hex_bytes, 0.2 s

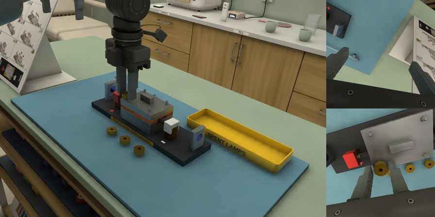R -67 306 638, 0 100 0, 68 0 -73, 29. L -260 161 809, 0 100 0, -87 0 49, 110. Camera 1258, 3 48 88, 100 -7 0

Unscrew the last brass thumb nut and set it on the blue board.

8008008008018039C2BBF800800800800800800000
